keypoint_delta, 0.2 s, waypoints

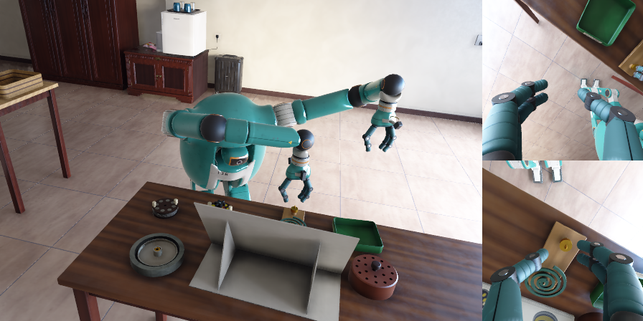R 236 731 1088, -1 100 0, 96 1 29, 43, tips 0 -31 145, 12 30 147, -12 30 147. L 529 553 1181, 0 100 0, -96 0 -29, 45, tips 0 32 145, 12 -30 147, -12 -30 147. Base. Camera 1633, 3 47 88, 100 -6 0

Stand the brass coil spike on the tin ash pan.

R503509498504500501496500498t500500500m500500500 L500500500496500499504500501t500500500i500500500m500500500 B500500500
